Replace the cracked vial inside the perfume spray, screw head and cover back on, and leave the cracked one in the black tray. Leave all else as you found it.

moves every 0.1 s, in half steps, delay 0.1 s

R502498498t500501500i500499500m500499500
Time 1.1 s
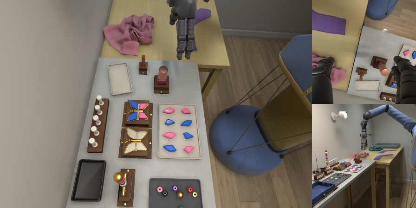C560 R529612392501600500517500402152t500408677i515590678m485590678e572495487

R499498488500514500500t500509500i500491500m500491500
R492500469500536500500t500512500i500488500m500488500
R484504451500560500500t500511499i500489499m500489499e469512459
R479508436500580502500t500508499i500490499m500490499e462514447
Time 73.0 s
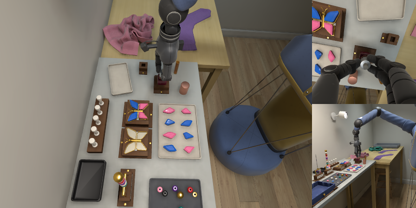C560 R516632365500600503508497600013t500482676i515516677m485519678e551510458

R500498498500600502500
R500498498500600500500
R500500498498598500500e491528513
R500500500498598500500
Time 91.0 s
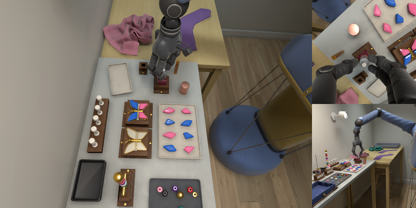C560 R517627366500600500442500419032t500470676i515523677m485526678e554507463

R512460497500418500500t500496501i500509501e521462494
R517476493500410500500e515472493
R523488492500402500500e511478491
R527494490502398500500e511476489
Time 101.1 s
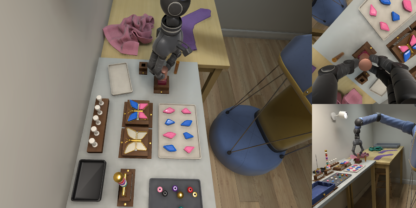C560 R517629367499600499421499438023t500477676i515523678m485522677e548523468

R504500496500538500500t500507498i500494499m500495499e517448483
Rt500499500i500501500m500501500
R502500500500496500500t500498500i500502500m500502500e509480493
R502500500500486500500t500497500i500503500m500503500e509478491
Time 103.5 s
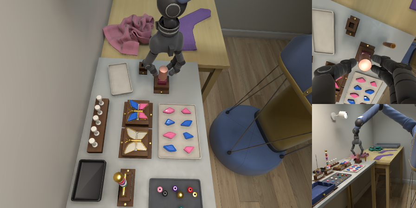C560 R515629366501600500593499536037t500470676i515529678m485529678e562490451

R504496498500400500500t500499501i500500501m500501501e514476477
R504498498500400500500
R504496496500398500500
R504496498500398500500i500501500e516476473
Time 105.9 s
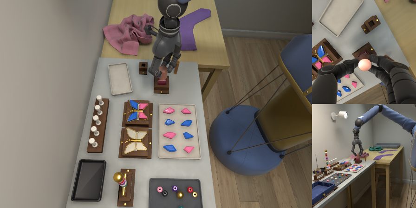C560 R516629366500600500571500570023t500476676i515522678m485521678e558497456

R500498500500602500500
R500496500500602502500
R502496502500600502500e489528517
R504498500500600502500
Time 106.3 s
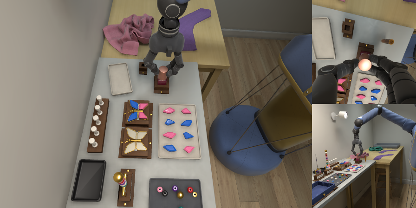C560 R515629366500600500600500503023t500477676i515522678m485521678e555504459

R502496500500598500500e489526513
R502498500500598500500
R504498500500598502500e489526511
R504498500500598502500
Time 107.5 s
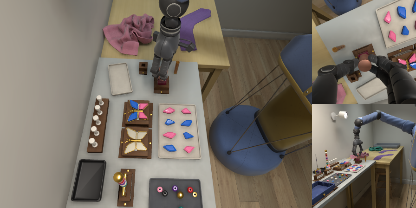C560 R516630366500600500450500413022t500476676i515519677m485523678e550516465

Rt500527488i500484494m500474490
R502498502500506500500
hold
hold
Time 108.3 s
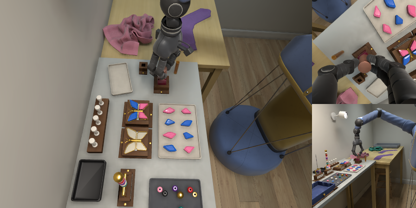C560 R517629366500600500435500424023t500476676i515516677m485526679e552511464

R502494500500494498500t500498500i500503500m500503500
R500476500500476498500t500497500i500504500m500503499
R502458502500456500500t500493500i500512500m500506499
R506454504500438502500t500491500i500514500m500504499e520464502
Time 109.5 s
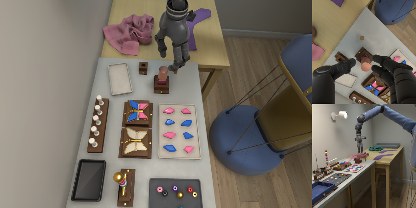C560 R521620372501600499565498424042t500467676i515531678m485532678e561498467

R515498513500402498500e514480501
R517498511500400498500t500504500i500496500m500496500e514478499
R517498511500400498500t500504499i500497499m500497499e514478497
R515496511500402498500t500502500i500499500m500499500e514478495
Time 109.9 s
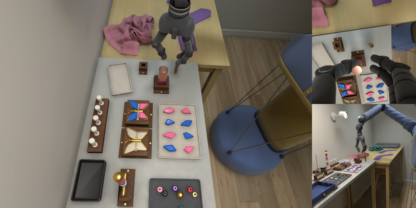C560 R524620375503600500600497496032t500472676i515526678m485527678e565492467

R517496513500402498500t500506499i500494499m500494499e515478493
R519498514502400498500t500501500i500499500m500499500e517474491
R521498512502398500500t500508498i500494499m500494499e517474489
R521498510502398500500t500497501i500503501m500502501e517474489
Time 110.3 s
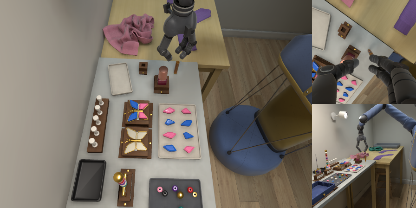C560 R527620378503600502583496556025t500476675i515523677m485524677e568487465

R521498512502398498500e517474489
R519504514502404498500e501502508
R519512512502410498500e475548538
R515526509500432498500e456580549
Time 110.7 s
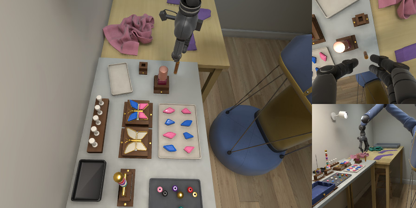C560 R531621380501600505524495597029t500473676i515525678m485525678e571483464

R508536505500464500500e459570533
R504530500e473542510
R504514496502498500500
hold
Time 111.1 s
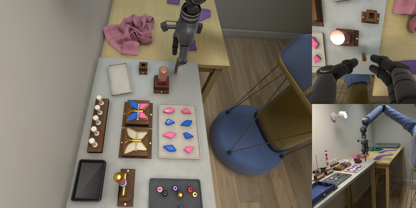C560 R532628382500600505500495600030t500473676i515526678m485525678e564495470

hold
hold
R502514500t500504500i500495500m500495500
R502528498
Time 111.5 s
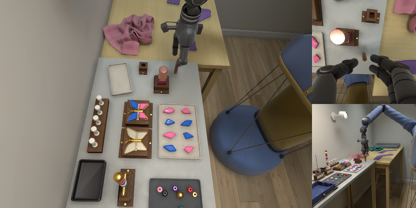C560 R532629382500600505500495600029t500474676i515525678m485525678e563496470

R502534498t500504500i500495500m500495500
R502526498t500504500i500495500m500495500
R504514498t500504500i500495500m500495500
Rt500504500i500495500m500495500
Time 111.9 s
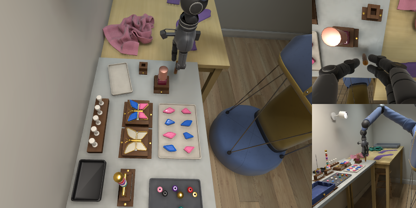C560 R532635382501600506500494600018t500478676i515519678m485519678e561499469

R502498498t500504500i500494500m500495500
Rt500504500i500494500m500495500
Rt500504500i500494500m500495500
Rt500504501i500494500m500494500
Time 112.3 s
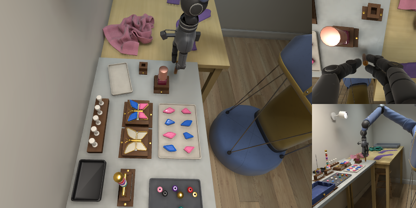C560 R532635382500600505500495600007t500483676i515513678m485513678e561500469

Rt500504501i500495500m500494500
Rt500501499i500498499m500499499
R502494498500498500500t500502498i500498498m500499498
R504474494500486500500
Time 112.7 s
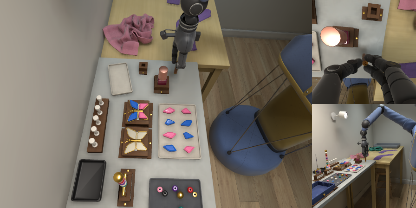C560 R532635382500600505500495600003t500485677i515510679m485510678e561500470

R505450486500470500500t500505499i500496499m500497500e520468498
R511430465500452502500e524452478
R513422439500438502500e521448460
R501434418498434502500e512458445
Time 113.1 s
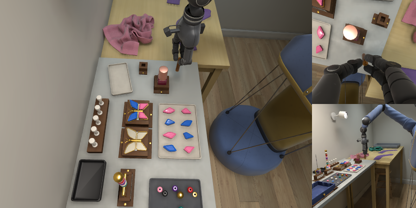C560 R533624377498600505474495596002t500486677i515510679m485510679e564493468

R483452408496434502500e503472440
R468468403494438504500e493488441
R458478404490442503500e488498447
R451486406488448505500e484508455
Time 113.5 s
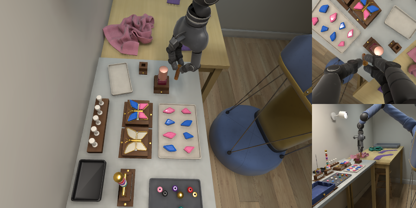C560 R528615357495600500433497574001t500486677i515510679m485510679e566486454

R447486409485452507500
R443492413481458509500
R434498416477466510500
R426502424473476514500
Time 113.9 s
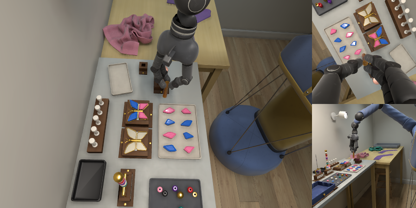C560 R516613338493599487412500548001t500486677i515510679m485510679e562487445

R422504427469482516500
R421506431467484513500e464560523
R421508431467486513500e464564523
R419508431465486513500e460572519
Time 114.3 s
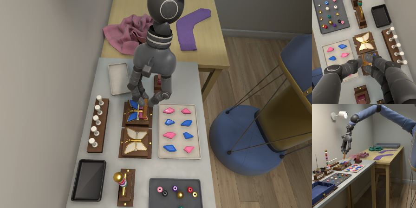C560 R497615321487592463406500534001t500486677i515510679m485510679e554500446

R419510429465488511500
R421510429465488509500
R424514426467490509500
R426516422469494510500
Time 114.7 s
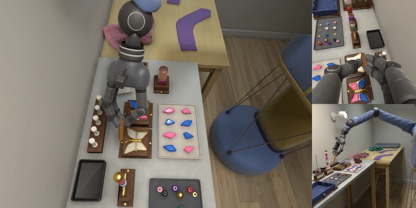C560 R480617305486580442403501524001t500486677i515510679m485510679e546515446

R430520418471496508500
R437522417473498506500
R443528415475500506500
R450542424477502506500t500504498m500496498
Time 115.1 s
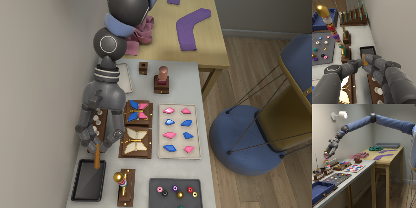C560 R465622287485568429402500521001t500486677i515510679m485510679e539531437

R463556435484502505500
R477558458490502503500
R492548475
R499528492
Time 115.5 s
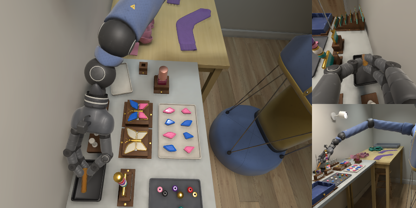C560 R460633277483563424402500521001t500486677i515510679m485509678e535544429

hold
hold
hold
hold
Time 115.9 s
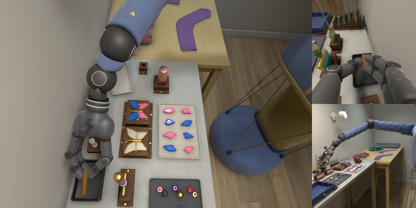C560 R459634277483562424402500522001t500486677i515510679m485509678e535546429

hold
R498506504
R493512507500502500500
R495514508
R500510502
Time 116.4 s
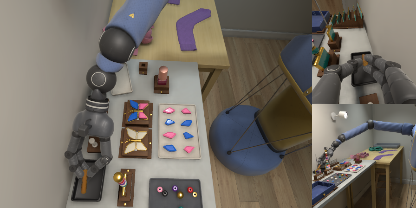C560 R458637278482562424403500523001t500486677i515510679m485509678e535547429

R502508498
R502506498
R502506498
R502506498t500504499m500497499
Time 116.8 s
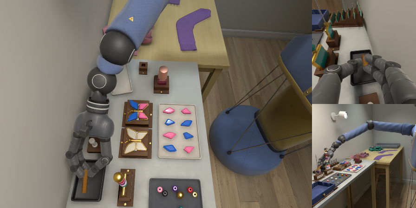C560 R458639278482562424403500523001t500486677i515510679m485509678e535548429

R502504498t500502499i500498499m500499499
R502504498t500500499i500502499m500503499
R504504498t500494500i500509500m500510500
Rt500498500i500505500m500505500
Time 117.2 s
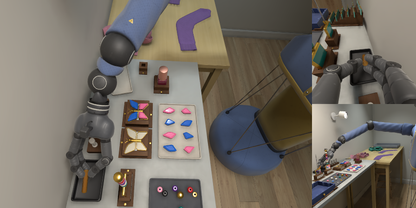C560 R458640278482562424403500523003t500485676i515511678m485511678e534549429

R502500498t500490500i500513499m500513500
Rt500492500i500513499m500513500
Ri500513499m500513500
Ri500506500m500506500
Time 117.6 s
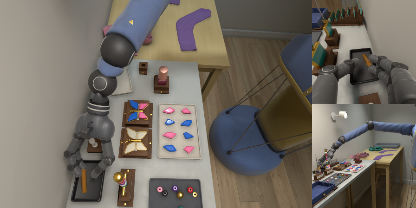C560 R458641278482562424403500523029t500475677i515526677m485526678e534550429

Ri500499501m500499500
hold
Rm500497500
Ri500498500m500498500
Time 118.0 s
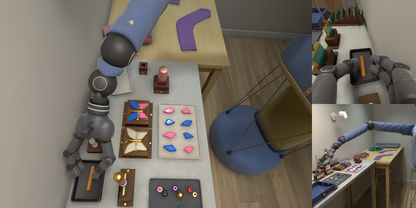C560 R458641278482562424403500523029t500474677i515526678m485526678e534550429

hold
hold
hold
hold
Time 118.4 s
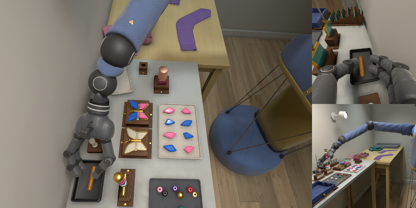C560 R458641278482562424403500523028t500474677i515525678m485525678e534550429

R506474502
R510448505500502500500
R513424511500504500500
R520416520502504500500t500496500i500504500m500504500
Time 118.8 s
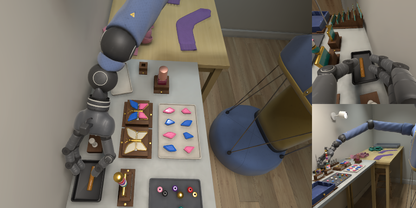C560 R460632279481562424403500524028t500474677i515525678m485525678e536544432

R537422537502506498500t500491500i500508500m500508500
R554434554504508498500t500492500m500508500
R565446569506510498500
R572454572506510498500
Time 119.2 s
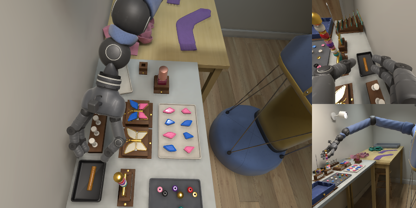C560 R469618290477564427405500530044t500466677i515532678m485532678e540531446

R581460567508510497500e531446569
R588462557510512495500e532444553
R595462544512514495500e533440537
R596468534513516493500e530440521
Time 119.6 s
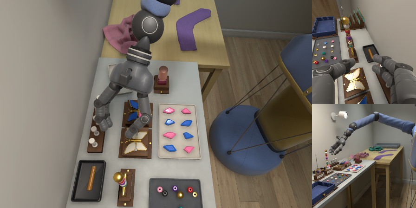C560 R487610303471568433408500539045t500466677i515533678m485533678e547519459

R578474522510514495500
R557482515508510497500
R530492506506504496500
R510496501
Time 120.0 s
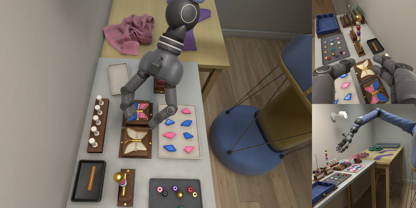C560 R499606307468572439411500546045t500466677i515533678m485533678e551511460

hold
hold
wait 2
R504496498
R504496496
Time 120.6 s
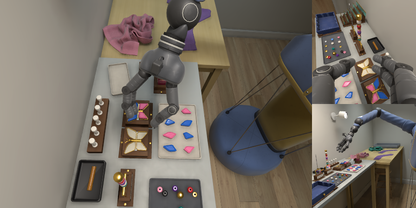C560 R499606307469573439411500546045t500466677i515533678m485533678e551510460

hold
hold
hold
hold
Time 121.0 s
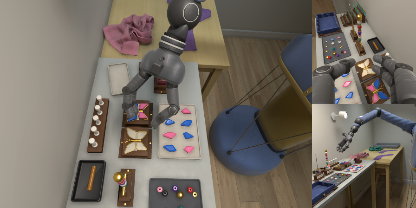C560 R499606307469573439411500546045t500466677i515533678m485533678e551510459

hold
hold
hold
hold
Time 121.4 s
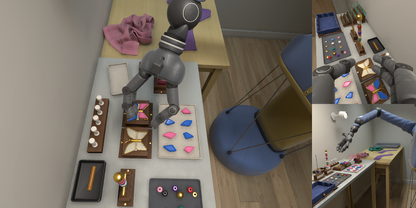C560 R499606307469573439411500546045t500466677i515533678m485533678e551510459

hold
hold
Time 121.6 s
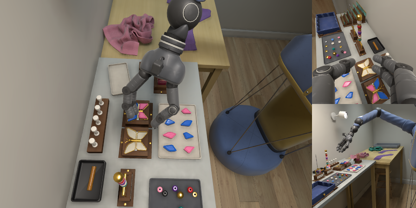C560 R499606307469573439411500546045t500466677i515533678m485533678e551510459

hold
R502498498
done
